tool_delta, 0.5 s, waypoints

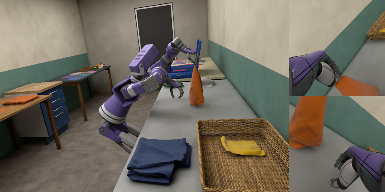R 190 465 1482, 0 100 1, 94 0 -34, 35, tips 15 22 124, 21 72 125, 4 72 125, -13 73 121. L 369 254 1624, 24 97 -5, -80 23 55, 0, tips 16 -45 122, 21 -56 125, 4 -55 124, -13 -52 122. Base. Camera 608, -3 28 96, 99 12 0

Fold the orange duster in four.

R500500500500500500499t500500500i500499500r500500500 L500500500t502489495i499509497m500502499r500500500
